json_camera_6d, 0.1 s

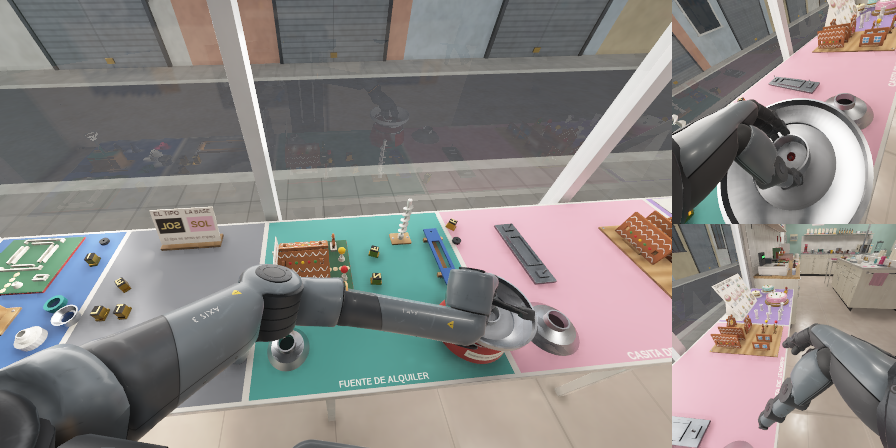R 715 140 416, 7 13 99, 99 8 -8, 96, tips 17 -13 122, 29 106 123, 6 107 125, -18 107 121. L 360 200 646, 29 77 57, -47 64 -61, 53, tips 17 -7 124, 26 -77 125, 6 -75 125, -14 -43 56. Base. Camera 730, 0 -69 -72
{"right": {"position": [0.715, 0.140, 0.416], "rotation": [0.086, -0.988, 0.129, 0.994, 0.076, -0.078], "gripper": 0.096, "thumb": [0.017, -0.013, 0.122], "index": [0.029, 0.106, 0.123], "middle": [0.006, 0.107, 0.125], "ring": [-0.018, 0.107, 0.121]}, "left": {"position": [0.360, 0.200, 0.646], "rotation": [0.831, 0.092, -0.549, -0.474, 0.636, -0.609], "gripper": 0.053, "thumb": [0.017, -0.007, 0.124], "index": [0.026, -0.077, 0.125], "middle": [0.006, -0.075, 0.125], "ring": [-0.014, -0.043, 0.056]}, "base": [0.000, 0.000, 0.000]}

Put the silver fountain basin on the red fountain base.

{"right": {"position": [0.715, 0.140, 0.415], "rotation": [0.086, -0.988, 0.128, 0.994, 0.076, -0.078], "gripper": 0.096, "thumb": [0.017, -0.013, 0.122], "index": [0.029, 0.106, 0.124], "middle": [0.006, 0.107, 0.125], "ring": [-0.018, 0.107, 0.121]}, "left": {"position": [0.358, 0.200, 0.651], "rotation": [0.831, 0.099, -0.548, -0.474, 0.641, -0.604], "gripper": 0.038, "thumb": [0.020, -0.042, 0.118], "index": [0.025, -0.059, 0.121], "middle": [0.006, -0.058, 0.119], "ring": [-0.014, -0.043, 0.056]}, "base": [0.000, 0.000, 0.000]}
